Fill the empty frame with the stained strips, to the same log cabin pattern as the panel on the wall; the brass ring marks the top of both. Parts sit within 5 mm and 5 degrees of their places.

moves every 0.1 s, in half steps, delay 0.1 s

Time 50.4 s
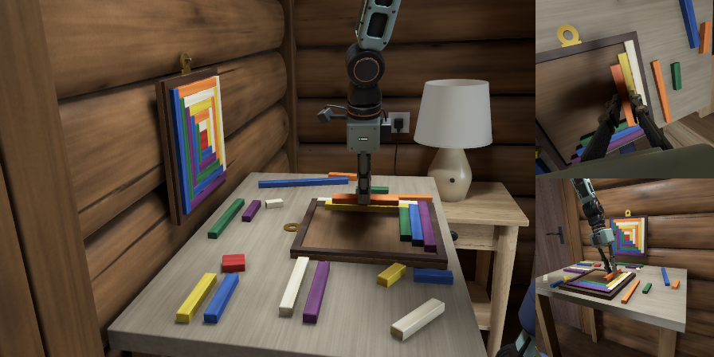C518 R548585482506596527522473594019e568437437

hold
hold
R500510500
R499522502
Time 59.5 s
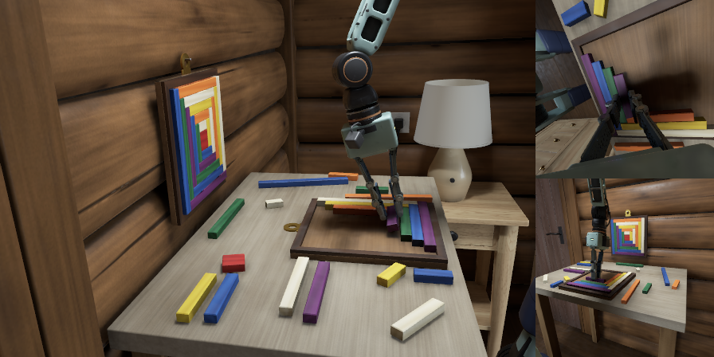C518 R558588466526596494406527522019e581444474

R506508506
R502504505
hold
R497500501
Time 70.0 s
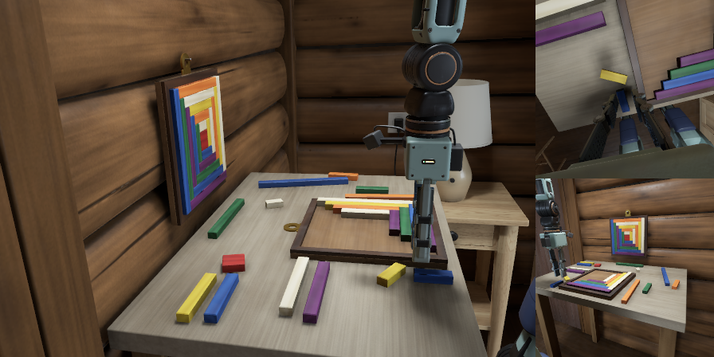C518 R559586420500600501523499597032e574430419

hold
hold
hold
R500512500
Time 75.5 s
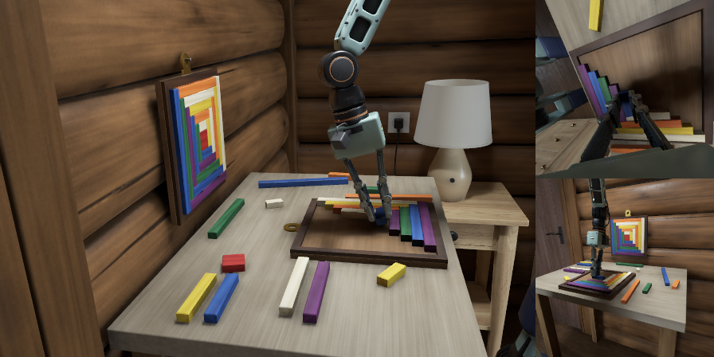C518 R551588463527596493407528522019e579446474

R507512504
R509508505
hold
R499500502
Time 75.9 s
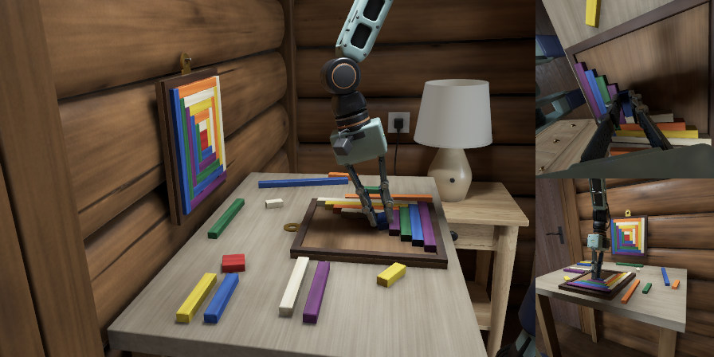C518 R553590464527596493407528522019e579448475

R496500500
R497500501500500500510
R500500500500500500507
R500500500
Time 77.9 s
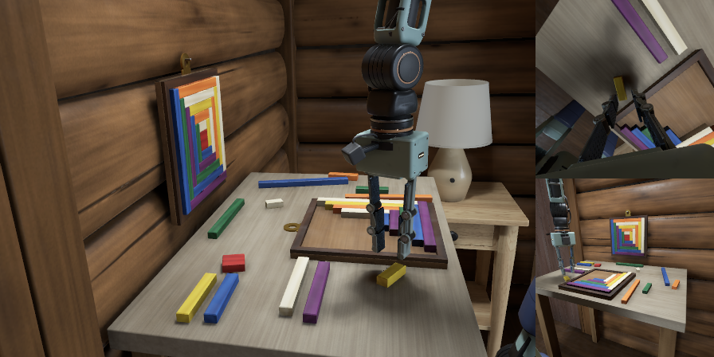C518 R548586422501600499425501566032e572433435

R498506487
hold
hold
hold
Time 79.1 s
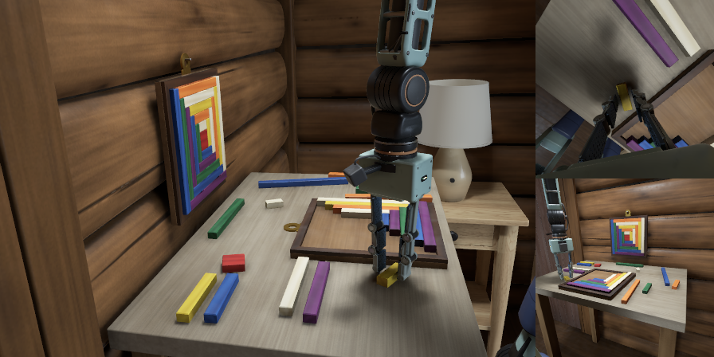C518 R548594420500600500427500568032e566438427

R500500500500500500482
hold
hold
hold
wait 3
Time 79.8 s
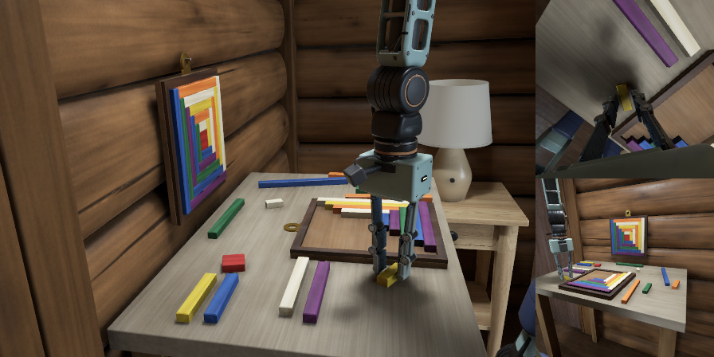C518 R548594420500600500427500568026e566438427

hold
R500498500
R500486500
R501470503500502500494
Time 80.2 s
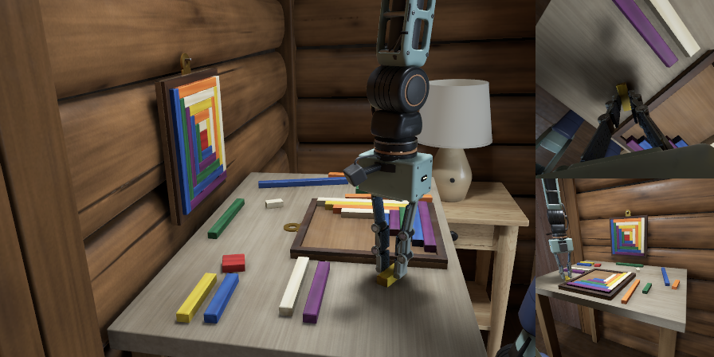C518 R548593420500600500427500568019e566438427

R499460518502510501500
R499458536504520500500
R498468549508528498500
R498482558508534498500
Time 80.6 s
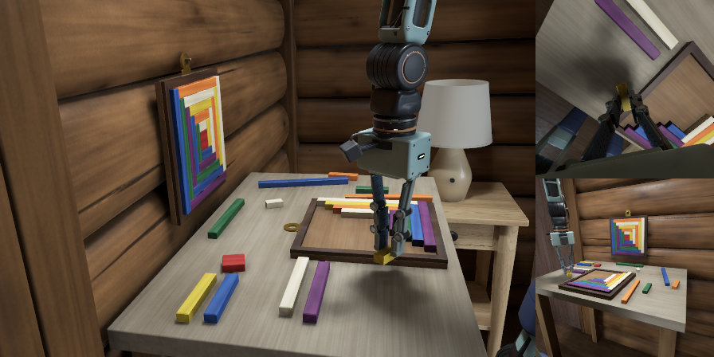C518 R547585425500600502434498575019e572432430

R496492562510536499500
R497496564511536501500
R496498562512536502500
R496500562512536502500
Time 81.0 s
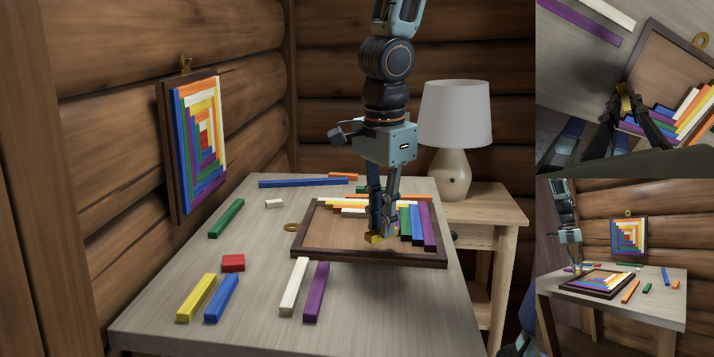C518 R547583439502600509457493590019e574430432

R496500562511536501500
R498500563511536501500
R498500563512536504500
R496500562513536505500
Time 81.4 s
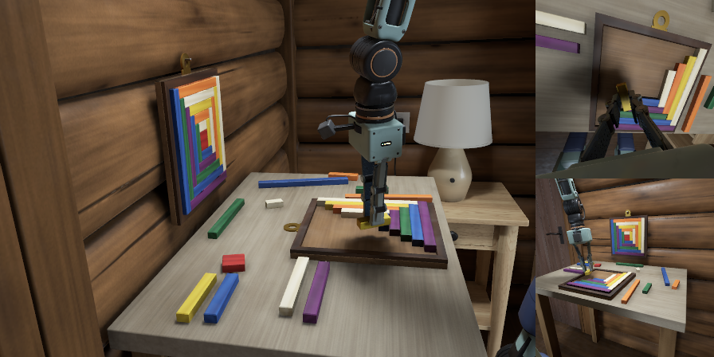C518 R546583452504599516483485597019e572432431

R498502563513534505500
R498502563513534505500
R497504555511530506500
R496504545509526505500
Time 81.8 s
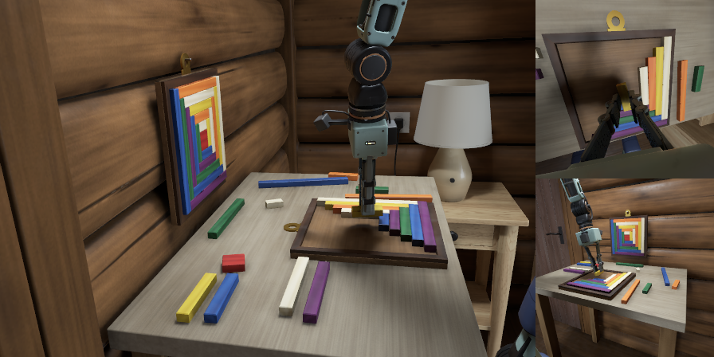C518 R546584466505597523509476597019e570434430

R498506533507520504500
R500506521505512503500
R500504509
hold
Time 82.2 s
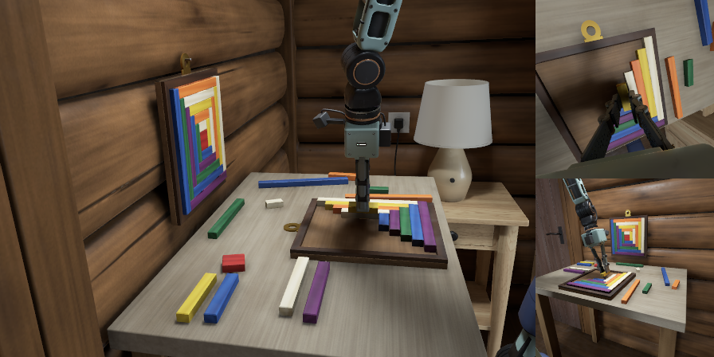C518 R545585472506596527522473594019e567437430

R500500500500500500500
hold
R500502500
R500510500
R500520500
R502524501
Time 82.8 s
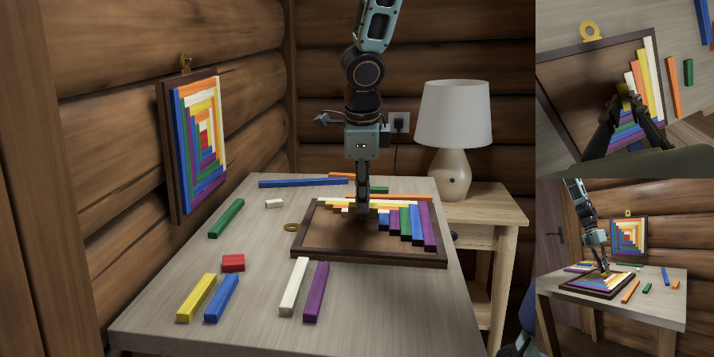C518 R545586472506596527522473594019e566438430

R504520502
R505512503
R506506506
R504504502
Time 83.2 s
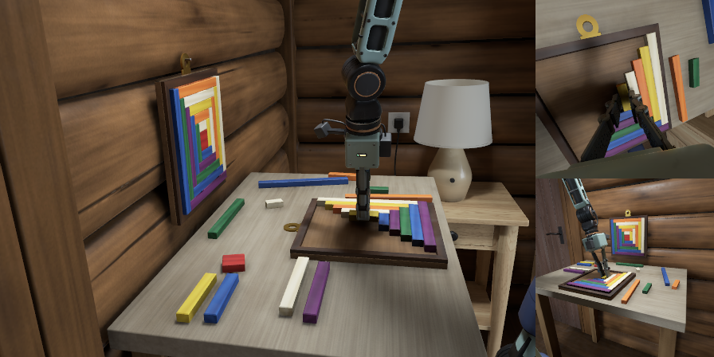C518 R546590472506596527522473594019e563441430

hold
R499500497
R499500497500500500510
R500500500500500500507
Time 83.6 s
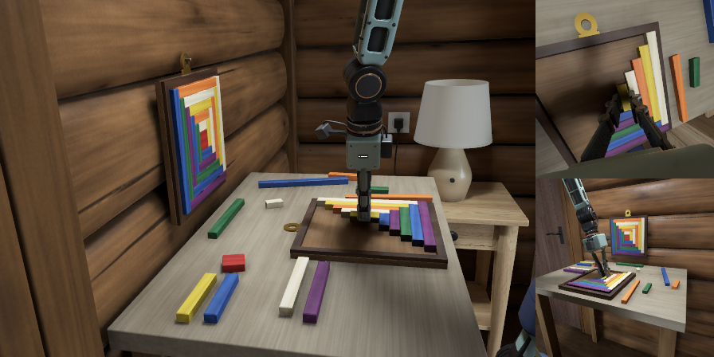C518 R546590473506596527522473594019e563441430

R500500500
hold
R498498499
R498486499
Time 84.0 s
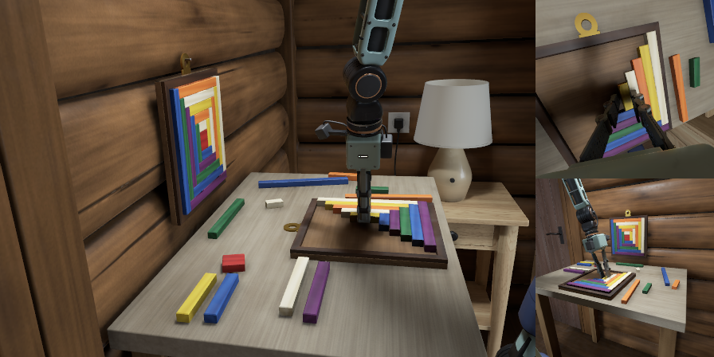C518 R546590472506596527522473594026e563441430

R493476496
R471476482496496500500
R445482468493492501500
R426490460491490500500
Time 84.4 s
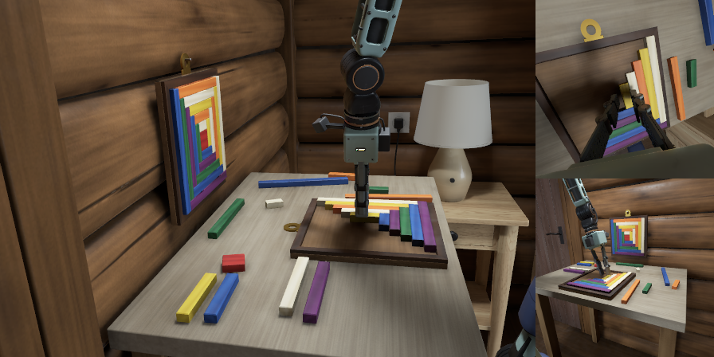C518 R543586471506597525521474594026e566438430

R414496453488490501526
R411500450488490501500
R411502450488488501500
R411502450488488501500
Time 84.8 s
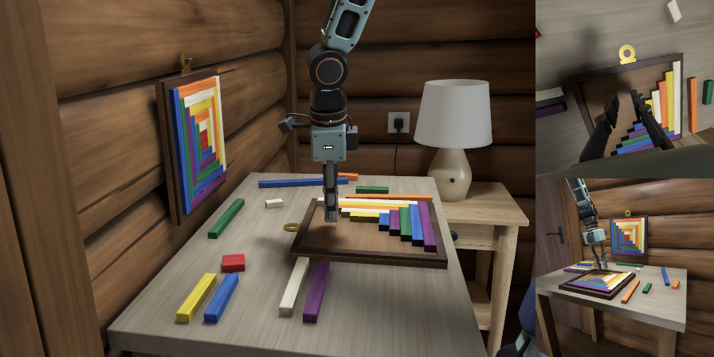C518 R526585461504598519513481597032e564440433

R413502451487488502500
R411500450489488503500
R411500450489488503500
R411502450487488502500
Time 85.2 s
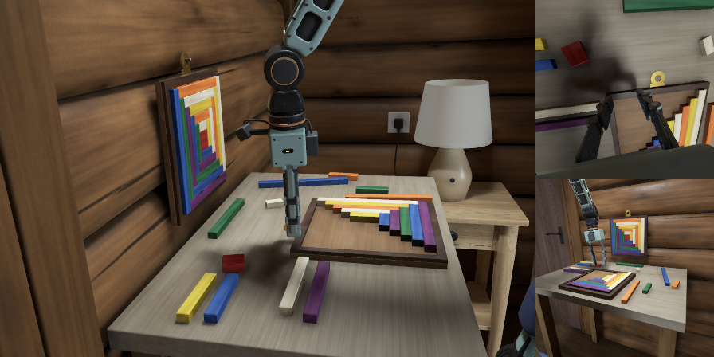C518 R507585450503599511504489599052e559447435

R412502452489490503500
R423504458491490504500
R434506462492490502500
R453508474494494503500
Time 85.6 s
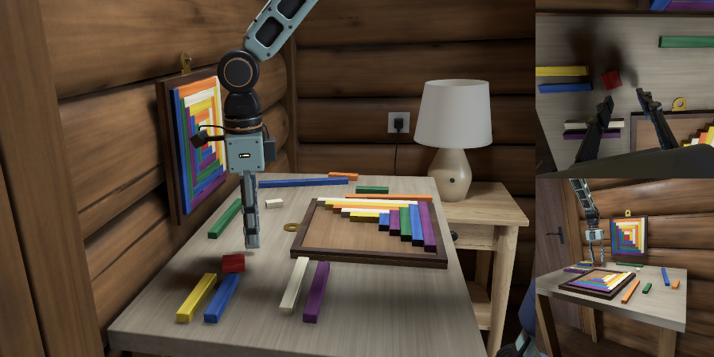C518 R488585439501600503496497600052e553457436

R470508484496496503500
R488504493
R496502498
R500500500499500502500
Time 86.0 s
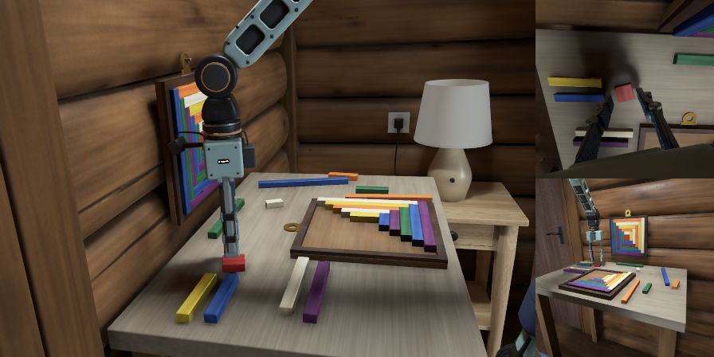C518 R481587435500600500493500600052e551464436

hold
R500502500
R500512500
R500524500
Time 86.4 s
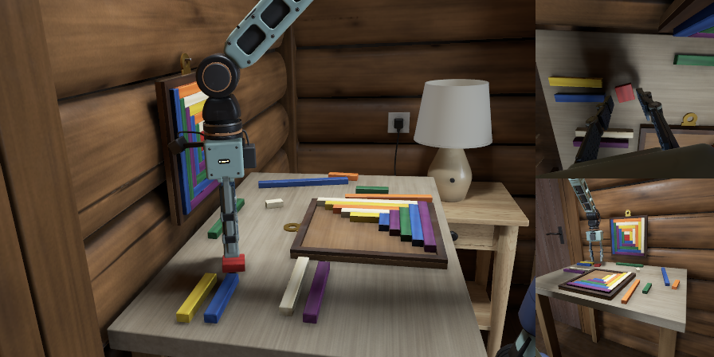C518 R481587435500600500493500600052e551463436

R500526500
R500522500
R500516500
R500510500
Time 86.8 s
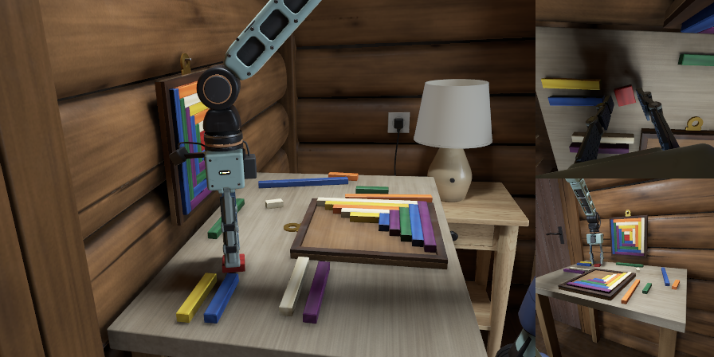C518 R481592435500600500493500600052e549467436

hold
R500502500
R500500500500500500482
hold
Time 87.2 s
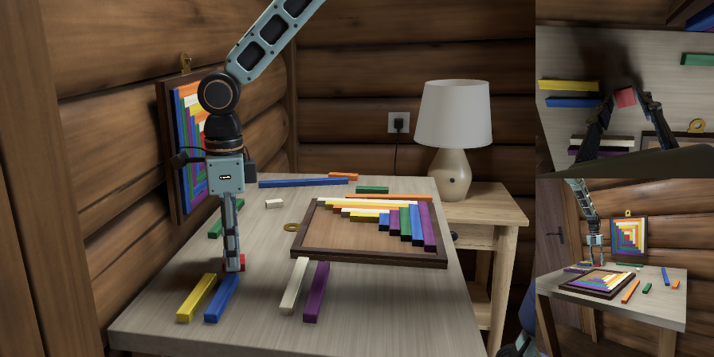C518 R481593435500600500493500600052e549468436

hold
hold
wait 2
R500498500500500500494
R500486500
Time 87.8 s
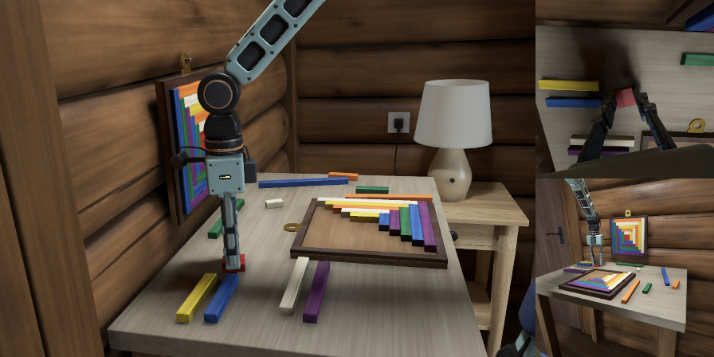C518 R481593435500600500493500600039e549468436

R504472502
R518458510500502500500e517460511
R538452518503506499500e526444514
R563462530504510497500e535434512
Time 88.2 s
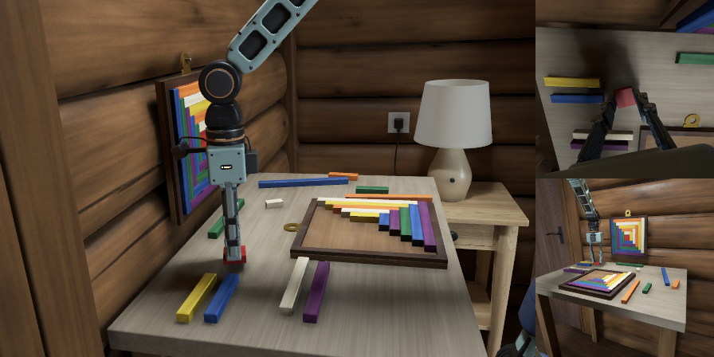C518 R483588436499600500493500600039e551463437

R583480536504510497500
R591492542505512498500
R593498543506512497500
R593500543506512497500
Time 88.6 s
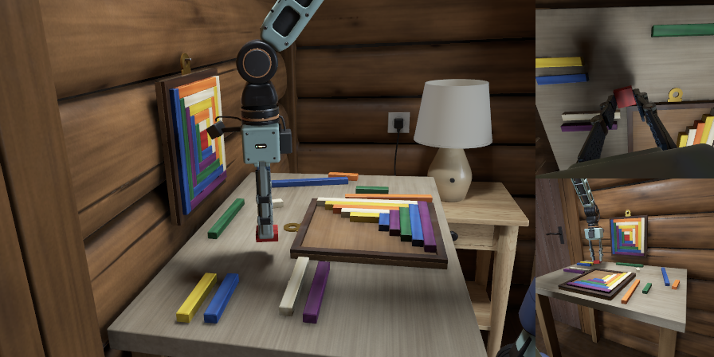C518 R499582444500600503501497600039e559448439

R593500543505512498500
R595500543505514498500
R593500542506512497500
R592500541506512497500
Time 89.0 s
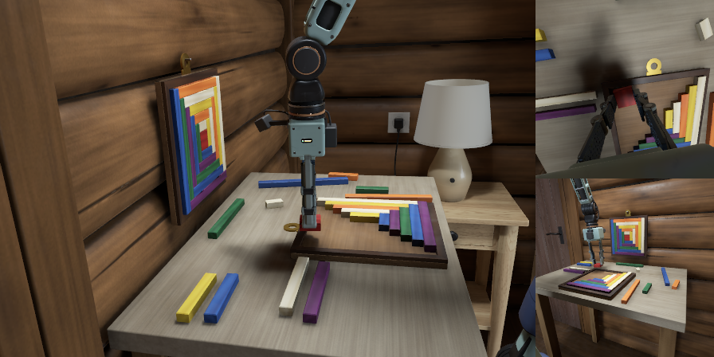C518 R522583454501600508512492599039e568438440

R591500542505512498500
R584502539505512498500
R570504531505510498500
R548508521504506500500
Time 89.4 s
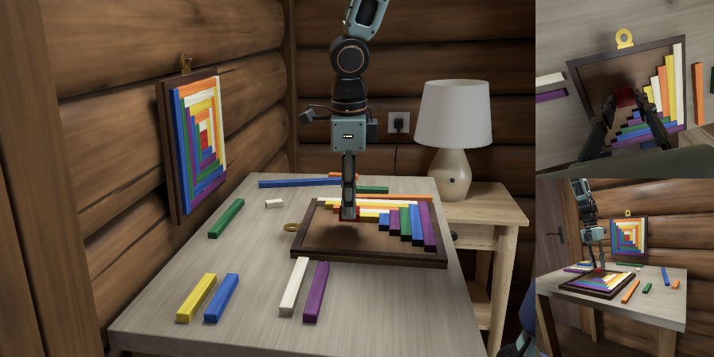C518 R539583462502599511519489597039e572434440

R531508514503504499500
R514506508
R504502502
hold
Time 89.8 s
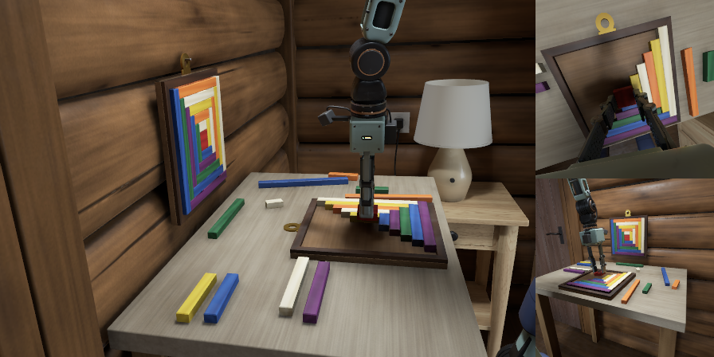C518 R546584465503599513523487596039e572433441

hold
R498510499
R499522497
R500524500
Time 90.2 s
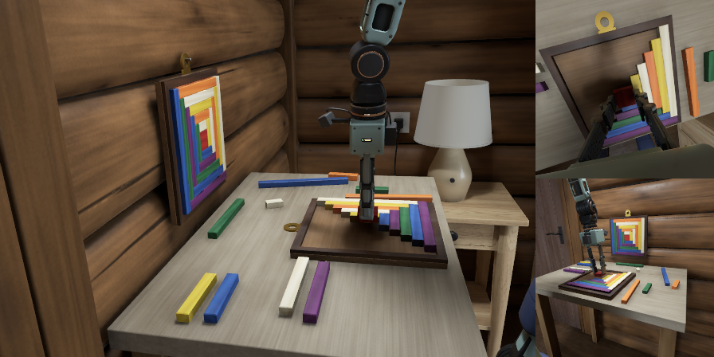C518 R546586465503599513523486596039e572434440

R504520502
R505514503
R506508506
hold
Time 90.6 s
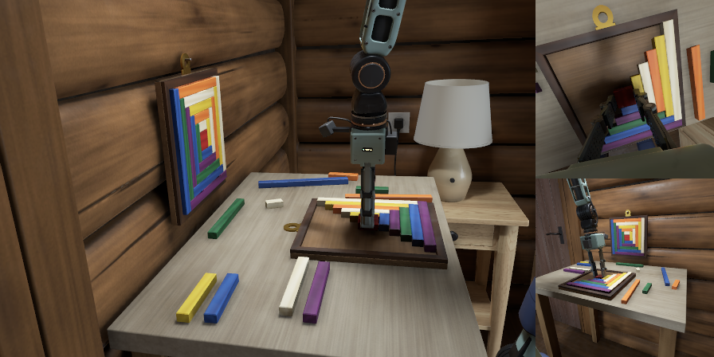C518 R547590466503599513523486596039e569437441

R500500500
R499500497
R499500497500500500510
R500500500500500500507
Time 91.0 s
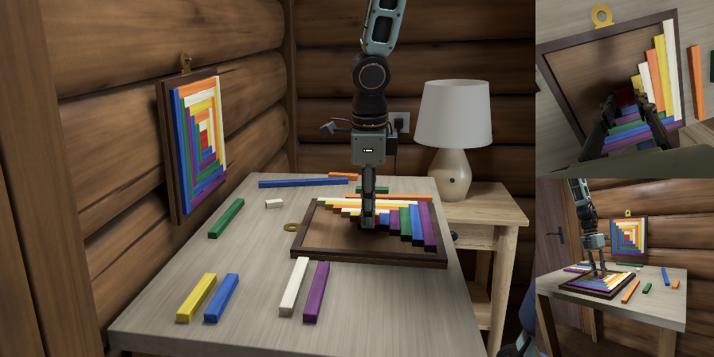C518 R547590466503599513523486596039e568437441

hold
hold
R500498500
R499488502
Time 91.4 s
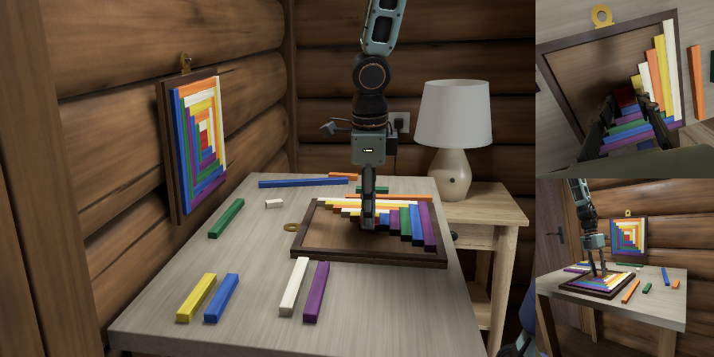C518 R547590466503599513523486596046e568437441

R493478508500498500500
R473478524497492501500
R452486542496486500500
R437494557494482499500
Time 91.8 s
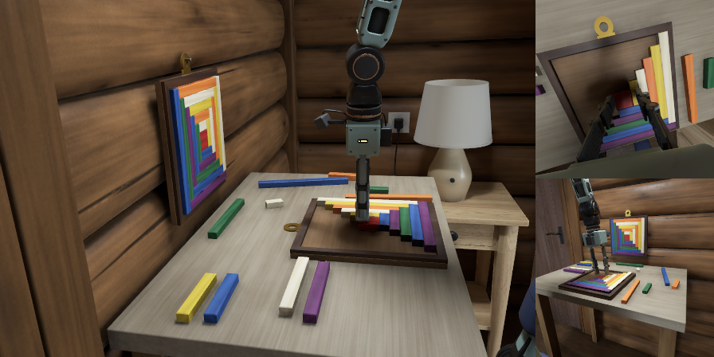C518 R543586469502599512519487597046e571435444

R426498565494480499486
R424500568494480499500
R425500566493480501500
R425500566495478502500
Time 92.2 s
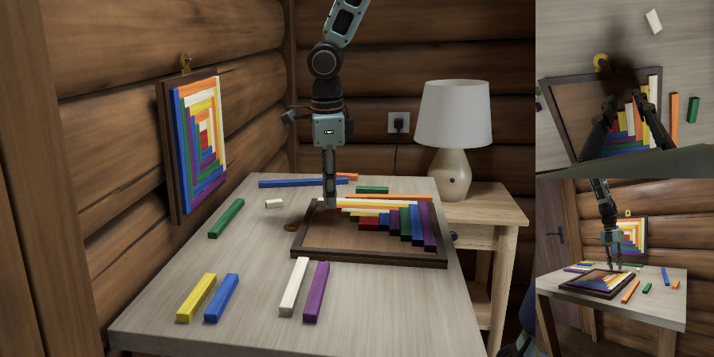C518 R527585483502600508504492600032e571441458

R423500570495478502500
R423502567494480503500
R424502568494480503500
R433504561495482502500
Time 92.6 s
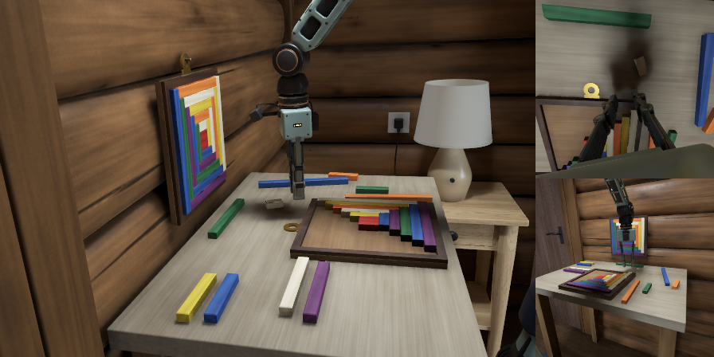C518 R511585498501600503488497599032e570453470

R443506551496484503500
R459508534498488504500
R474508522
R488506509501498503500
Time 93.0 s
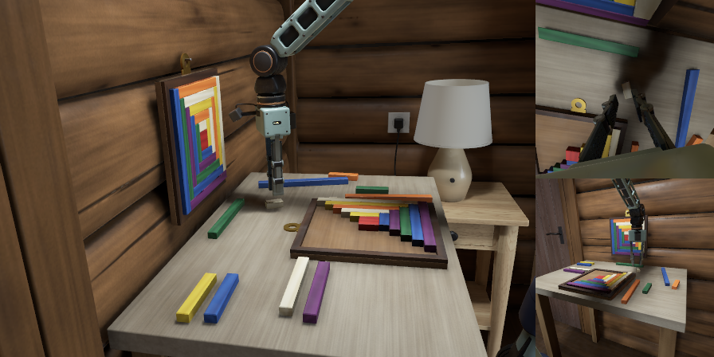C518 R500587507500600499478501598032e567467477

hold
hold
R499510502
R499522502
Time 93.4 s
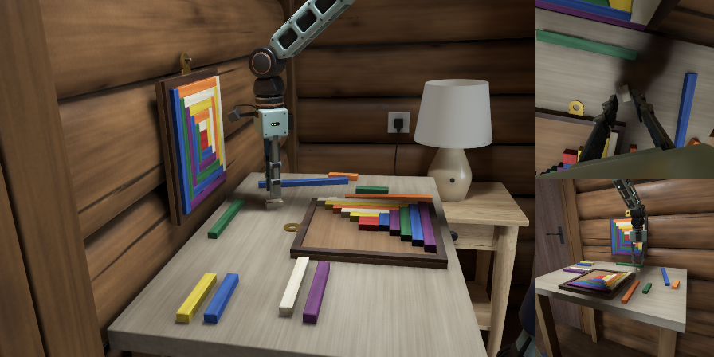C518 R499587508499600500477500597032e567469477

R500528500
R501524498
R500516500
R500510500
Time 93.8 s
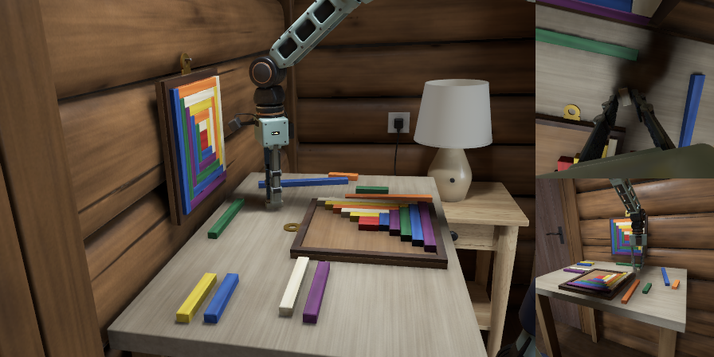C518 R499593508499600500477500597032e566473478

hold
hold
R500500500500500500482
hold
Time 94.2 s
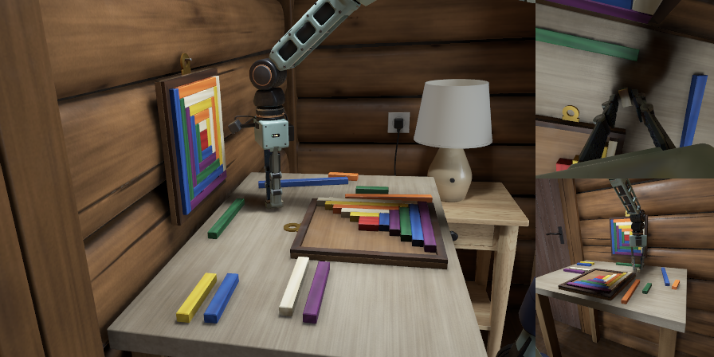C518 R499594508499600500477500597032e565473478

hold
hold
R500498500
R500486500500500500494
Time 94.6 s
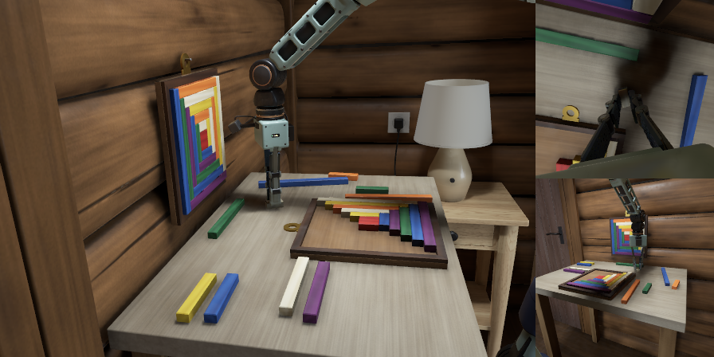C518 R499594508499600500477500597019e565474478

R501472498500498500500
R510460490499490497500
R521456477498482495500
R532466467498474492500
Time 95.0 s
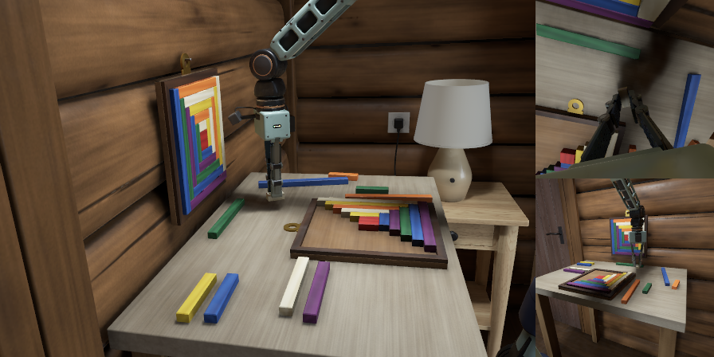C518 R501587507500600500473500596019e567469477

R538480459498468492500
R542490457496466491500
R542496457496466491500
R539498457493466492500
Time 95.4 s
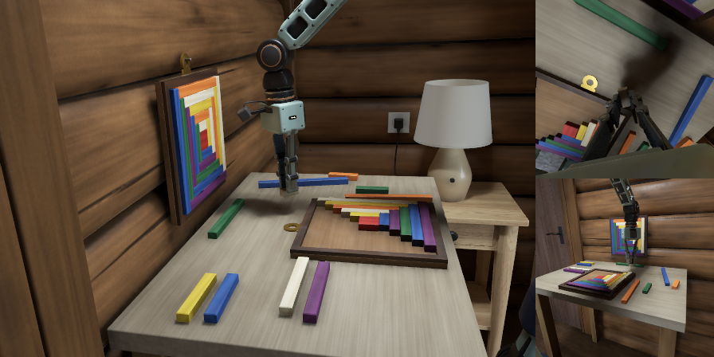C518 R509583498506600499451504587019e570460475

R539500457493466492500
R541500458493466492500
R541500458493468492500
R541500458493468492500
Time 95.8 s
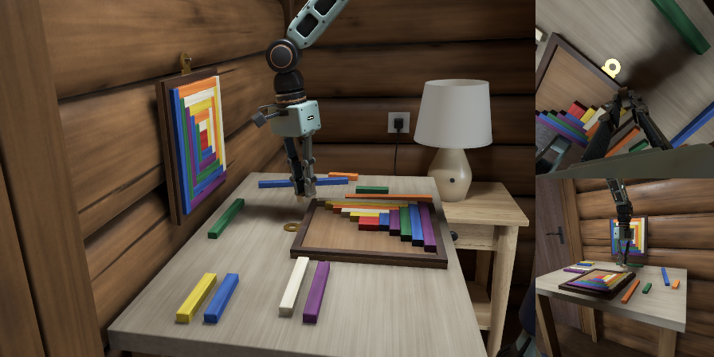C518 R518583489512599497431511571019e572455474

R541500458493466492500
R539500457492466493500
R539502457490468493500
R539502457490468493500
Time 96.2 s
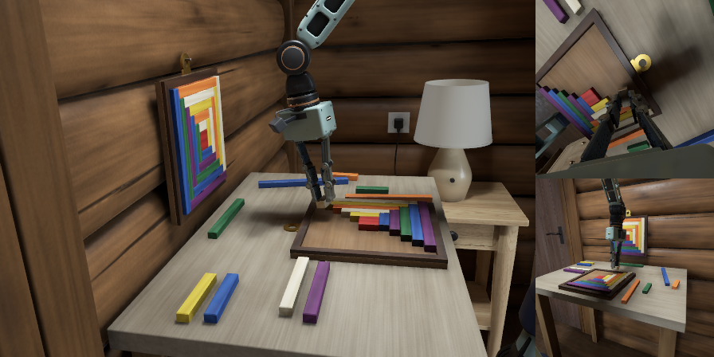C518 R527583480518598496416518551019e574451473

R539502457490468493500
R536502463490470493500e508498507
R531504469492476493500
R521506477493484496500
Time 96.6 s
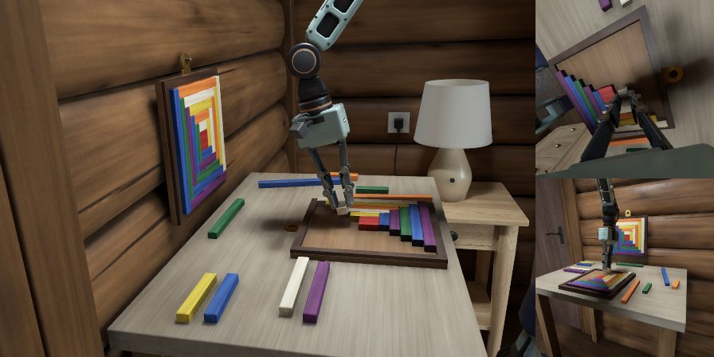C518 R535584471525597494408525529019e575450474

R513506484496490498500
R506504494498494499500
hold
hold
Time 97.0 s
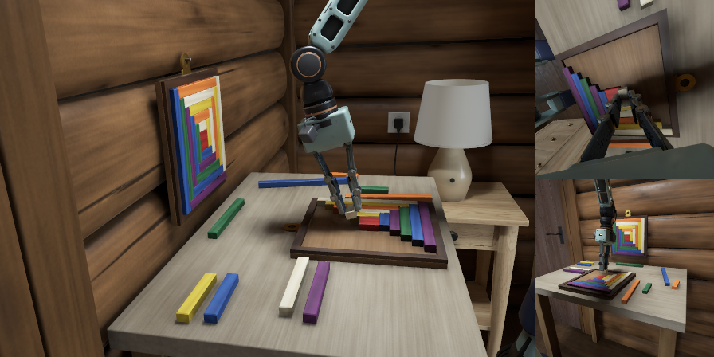C518 R537585468526596494406527521019e575450474

R499512502
R501522503
R501524503
R504520502
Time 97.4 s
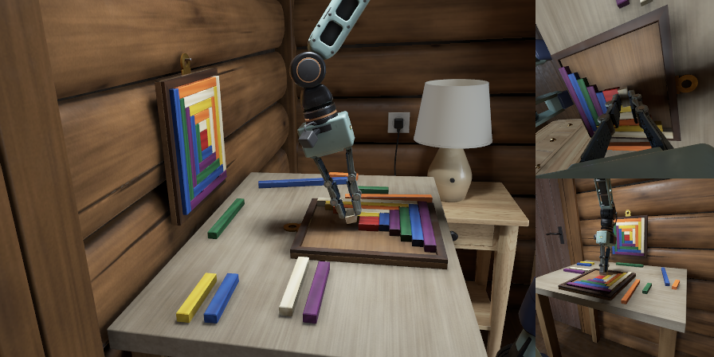C518 R537588469527596493406527522019e574452474

R505514503
R505506503
R501502503
hold
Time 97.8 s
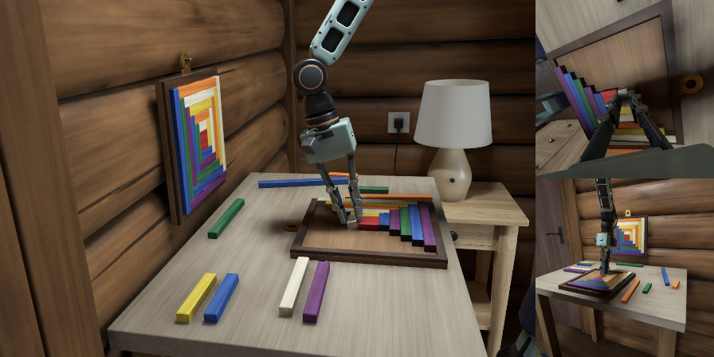C518 R538590469526596493406527522019e574454475

hold
R498500499500500500510
R498500499500500500507
hold
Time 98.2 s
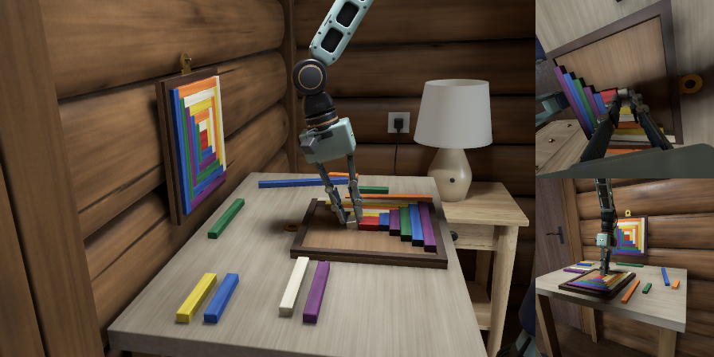C518 R538590469526596494406527522025e574454475

hold
R500498500
R501488503500502500500
R502478505502504501500
R508478515504512502500
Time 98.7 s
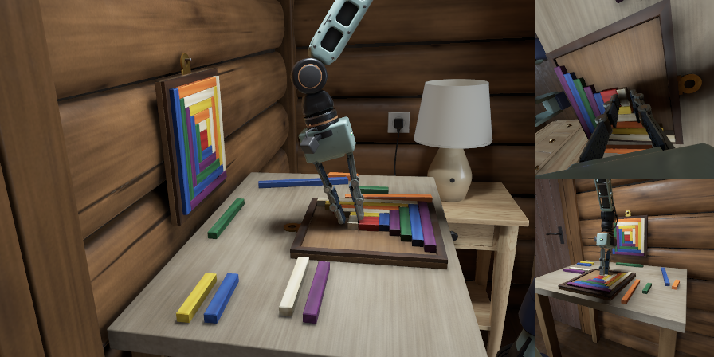C518 R538589469527596493406527522026e574453475

R511484526506522501500
R514490537508530502500
R518496542510532503506
R520498543509534505500
